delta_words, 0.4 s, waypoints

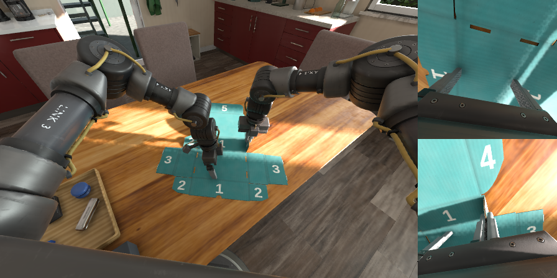R 174 517 455, 2 100 9, 100 -1 -9, 3. L 27 567 361, 21 98 -2, 10 0 100, 110. Base. Camera 1344, 0 75 66, 100 0 0

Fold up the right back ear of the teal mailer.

R left 6 down 12 near 60 tipaway 19 ccw 1 tipright 1 close 3 L left 2 down 12 away 1 ccw 1 open 1 B500500500
